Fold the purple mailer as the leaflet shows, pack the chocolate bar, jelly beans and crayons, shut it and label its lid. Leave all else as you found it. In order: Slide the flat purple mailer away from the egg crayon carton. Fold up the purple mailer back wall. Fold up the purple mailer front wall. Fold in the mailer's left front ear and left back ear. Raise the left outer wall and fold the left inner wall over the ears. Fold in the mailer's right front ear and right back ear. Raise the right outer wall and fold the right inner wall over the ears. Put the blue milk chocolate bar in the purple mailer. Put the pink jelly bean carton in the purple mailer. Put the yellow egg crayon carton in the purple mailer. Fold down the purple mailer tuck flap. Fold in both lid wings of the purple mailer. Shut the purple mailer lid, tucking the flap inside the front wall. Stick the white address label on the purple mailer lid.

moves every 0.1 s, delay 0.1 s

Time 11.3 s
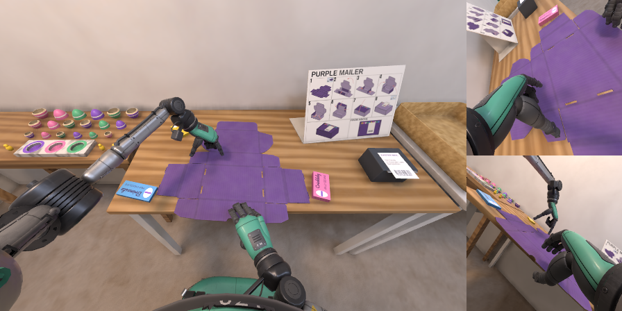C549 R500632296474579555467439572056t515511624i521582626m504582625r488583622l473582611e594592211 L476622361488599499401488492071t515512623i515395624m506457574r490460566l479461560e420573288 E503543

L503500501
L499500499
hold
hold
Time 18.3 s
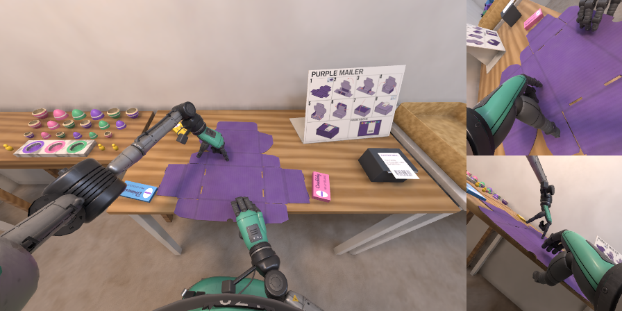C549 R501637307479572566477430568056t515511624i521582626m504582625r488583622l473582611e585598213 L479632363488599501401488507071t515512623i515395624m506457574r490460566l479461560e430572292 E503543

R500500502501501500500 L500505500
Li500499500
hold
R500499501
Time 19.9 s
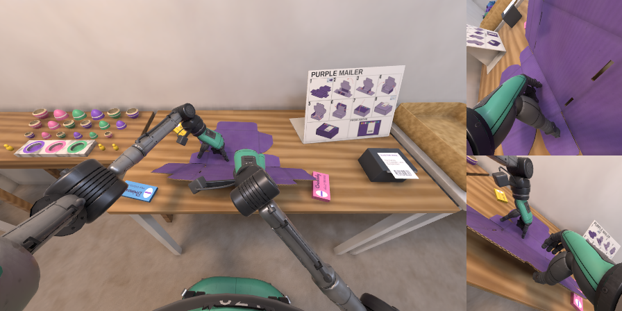C549 R503600325500597523501477597057t514510625i521582626m504582625r488583622l473582611e561603244 L479632364489599502401489507071t515512623i515395624m506457574r490460566l479461560e430572292 E503543

R502483521491500500500e496482539
R501493509t501503500 Li501496499
hold
hold
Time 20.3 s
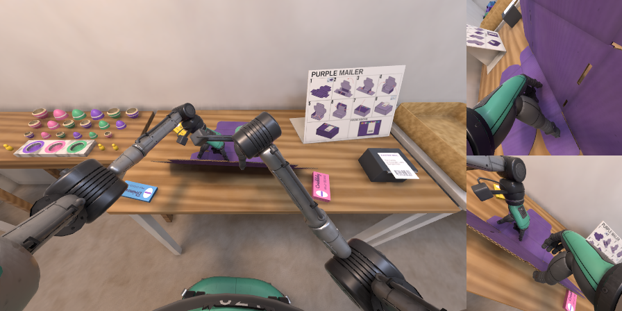C549 R504593333500600509501491600055t515512625i521582626m504582625r488583622l473582611e559597261 L479632364489599502401489507071t515512623i515395624m506457574r490460566l479461560e430572292 E503543

R501500501t500502499
hold
Rt500501499
R500502498501500500500
R500514483508501499500e520506483
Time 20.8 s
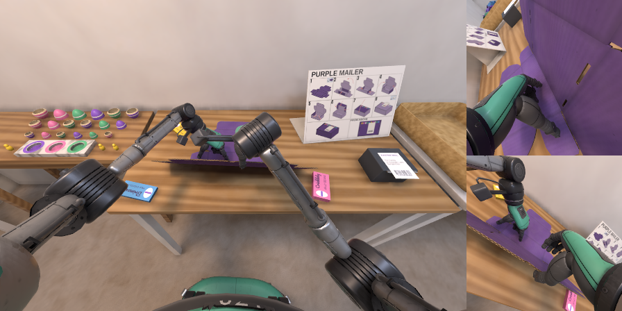C549 R504593333500600510501490600055t515513624i521582626m504582625r488583622l473582611e559597261 L479632364489599502401489507072t515512623i515394623m506457574r490460566l479461560e430572292 E503543

R499527467515501499500t500500501e532514459
R498536460520500500500e536515444
R498540462521499500500e536509444 L501502499
R498542469519498500500t500501500e536500453 L499493499i501499500
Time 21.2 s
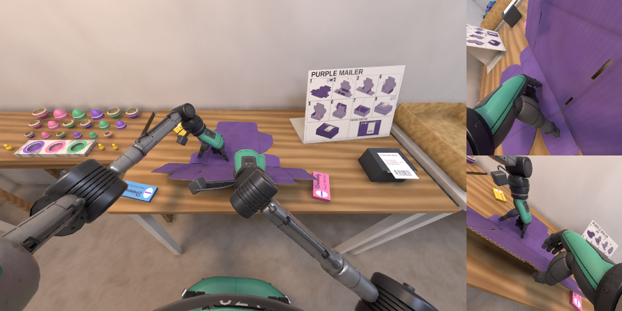C549 R503606319501594535502465594056t515511625i521582626m504582625r488583622l473582611e573602242 L479632364489599502401489507072t515512623i515394623m506457574r490460566l479461560e430572292 E503543

R498542476518495501500e534494463 L497483499
R497543480518490501500e535488473 L493475500
R497545483518485501500e535486482 L490475500i499501500
R498545487518482503500t500499500e530485490 L488474500
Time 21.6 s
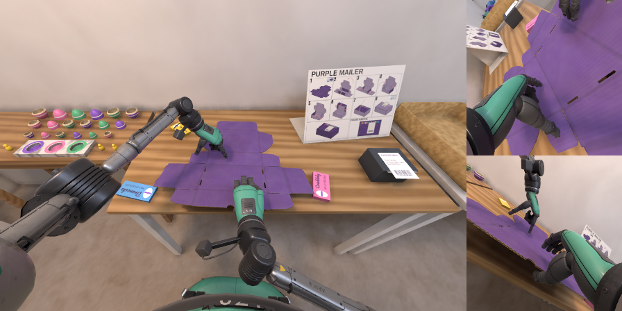C549 R502621312496583555493445583055t515512624i521582626m504582625r488583622l473582611e584600231 L477625363488599502401488507072t515512623i516393623m506457574r490460566l479461560e427571292 E503543

R499543491516482504500e522488496 L488478500
R500528495509488502500 L492486501
R500510499503495501500 L497495501
hold
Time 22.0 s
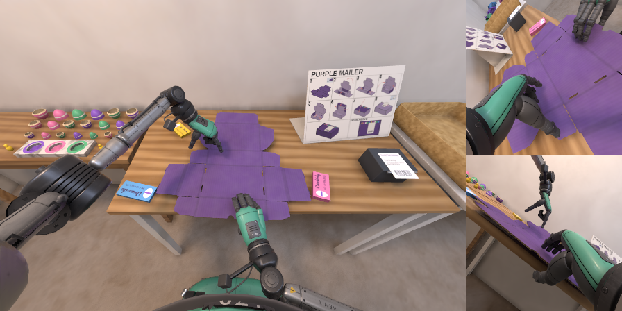C549 R501635308481572567479431569056t515511624i521582626m504582625r488583622l473582611e593595229 L473618363488599501401488507072t515512623i515394623m506457574r490460566l479461560e423569292 E503543

hold
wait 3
R499499500
hold
hold
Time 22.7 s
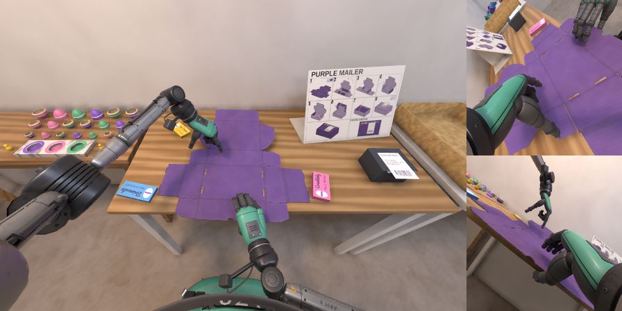C549 R501635309481572567479431569056t515511624i521582626m504582625r488583622l473582611e593595229 L473618363488599501401487507072t515512623i515394623m506457574r490460566l479461560e423569292 E503543

hold
R498492479495492498500t500505500i500495500m500495500r500495500l499504498 L490498501495488498500
R496483464491485496500t500511500i500490500m500489500r500489500l499498498 L480495503491476496500
R500475483497492498500t500512500i500488500m500488500r500488500l499497498 L475494504489469495500
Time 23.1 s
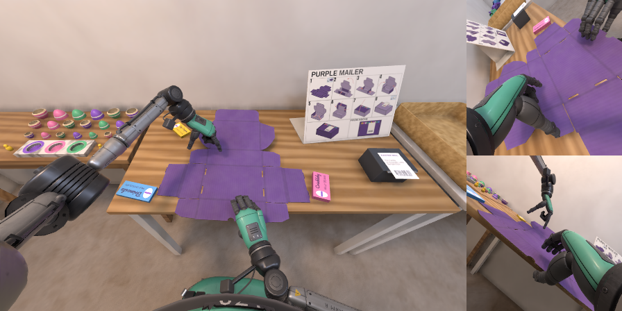C549 R500633303477575562473434570051t515513624i521580626m504579625r488580622l473582611e595593228 L471617363489599495401489497072t515512623i515394623m506457574r490460566l479461560e422569291 E503543

R506472518506504502500t500505500i500498500m500499500r500494500l499492498 L475494504489469495500
R511481544513513504500t501516497i500492499m500496499r500497500l500492499e488509511 L475496504489469495500
R513493553516515505500t500502500i500497500m500498500l500499500e479514515 L475496504489469495500
R511506546514513504500t500507499i500494499m500496500l500497500e477514514 L476497505489469495500
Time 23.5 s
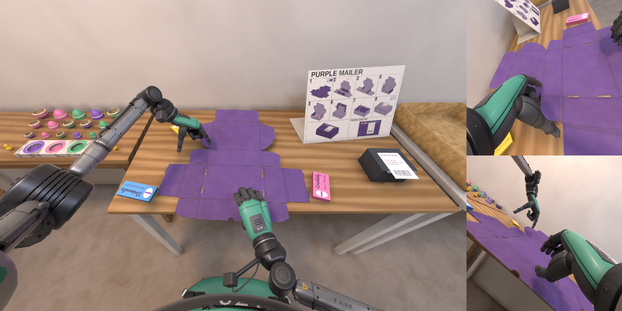C549 R504624315481566573482425564025t516529623i521569625m504570625r488571622l473574609e595593231 L460615365505597476414492450072t515512623i515394623m506457574r490460566l479461560e413571286 E503543

R508513533510509503500t501515496i500490498m500493499r500499500 L476497507488470494500
R505516519t499497501i500501500m500499500 L478501511488471491500
R502515509 L480507516488472489500
R500510503500501500500 L482511520489472487500
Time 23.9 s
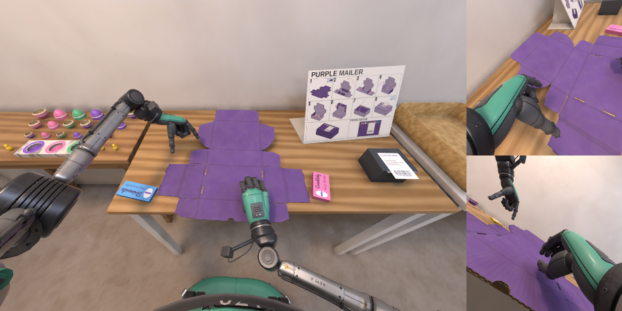C549 R506629325486559579489419558018t515533623i521565625m504567625r488570622l472572609e590596234 L452615368525591467437490423072t515512623i515394623m506457574r490460566l479461560e410571284 E503543

Rm500502500 L483511522489472486500
Rt500495500m500501500 L482513522489472486500
Rt500494500 L484512521490474487500
Rt500493500 L490509513493484492500
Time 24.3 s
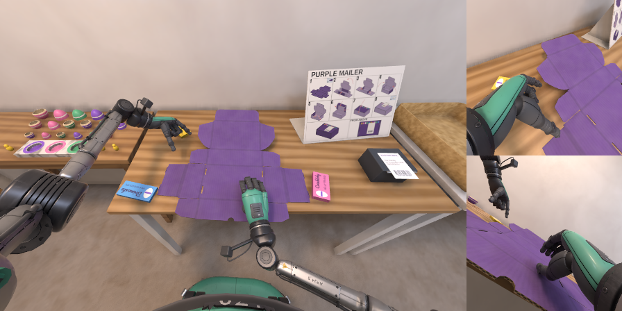C549 R506630325486559580489419558025t515529624i521569625m504569625r488570622l472572609e589597234 L446619377555577469469485406072t515512623i515394623m506457574r490460566l479461560e413571286 E503543

Rt500492501 L497503506498494497500
Rt501491502
Rt500490502
Rt500490502
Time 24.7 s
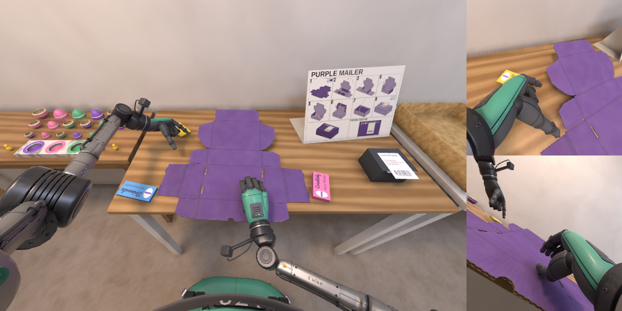C549 R506630325486559580489419558026t515528623i521569625m504569625r488570622l472572609e589597234 L445621380562573472478483404072t515512623i515394623m506457574r490460566l479461560e415571287 E503543

R500503499t500489502 L500500501
R500504499t500489502 L501500503500499500500
Rt500488502 L506509507500497499500
L516528510500493496500
Rt500486501 L524536509499492495500
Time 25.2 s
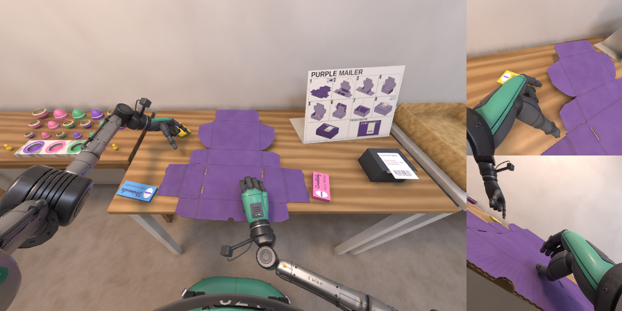C549 R506630326486558580489419558026t515528624i521569625m504569625r488570622l472572609e589597235 L447623382564573474480483403072t515512623i515394623m506457574r490460566l479461560e419570290 E503543

L525525506
Rt501485501 L524510503
Rt500484502 L525503500
L524500498
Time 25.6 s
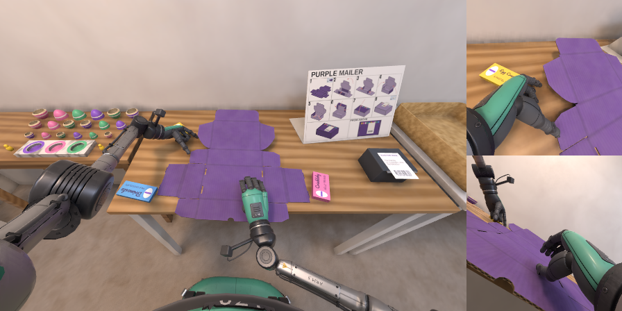C549 R506630325486559580490419558026t515528624i521569625m504569625r488570622l472572609e588597234 L455632384568570478485483403072t515512623i515394623m506457574r490460566l479461560e425571291 E503543

R500505499t500483502 L516496499
L508492498e491505494
Rt500482501 L505485497500501500500i501501501
L502477496500503499500
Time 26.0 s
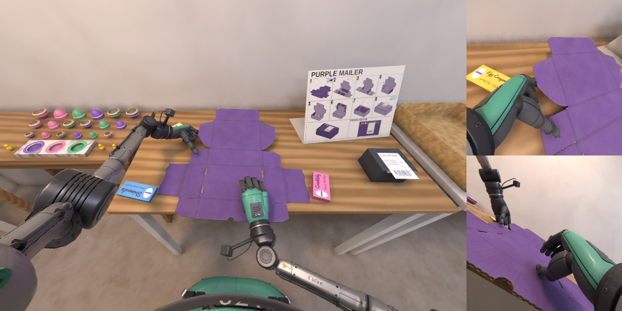C549 R506630326486558580490419557027t515527624i521569625m504569625r488570622l472572609e589597234 L463630383568570478486483402072t515512623i514394623m506457574r490460566l479461560e424575288 E503543

Rt501481501 L498463499501504498500
Rt501481502 L495456496502506497500i501502501
Rt501480502 L496456485502510496500
L497463473501515496500
